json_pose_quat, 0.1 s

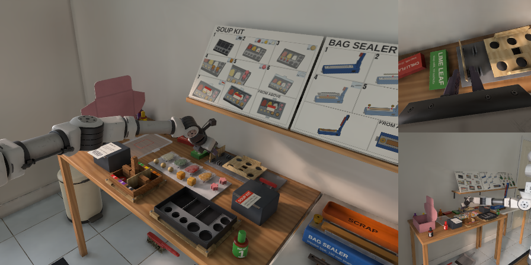R 1046 -231 61, 64 -21 -74, -29 -96 2, 24. Base. Camera 68 -587 660, 82 35 -44, 41 -91 3
{"arm": {"position": [1.046, -0.231, 0.061], "rotation": [0.061, 0.923, -0.132, 0.356], "gripper": 0.024}, "base": [0.000, 0.000, 0.000]}

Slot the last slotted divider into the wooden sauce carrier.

{"arm": {"position": [1.046, -0.230, 0.052], "rotation": [0.060, 0.923, -0.132, 0.357]}}
